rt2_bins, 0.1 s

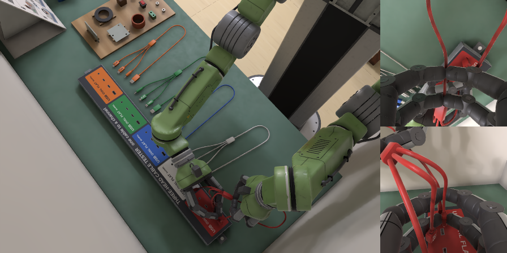R 623 24 74, 34 91 -23, 94 -35 2, 0, tips 18 -6 146, 18 6 146, -18 9 146, -18 -9 146. L 572 60 134, 7 -16 -98, 93 36 0, 0, tips 19 8 131, 18 -4 131, -18 -6 132, -18 7 132. Base. Camera 782 -5 980, -32 -17 -93, -61 79 6

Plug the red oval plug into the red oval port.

0 128 128 128 128 128 128 255 128 128 128 128 128 128 128 128 128 128 128 128 128 128 128 128 128 128 255 128 128 128 128 128 128 128 128 128 128 128 128 128 128 128
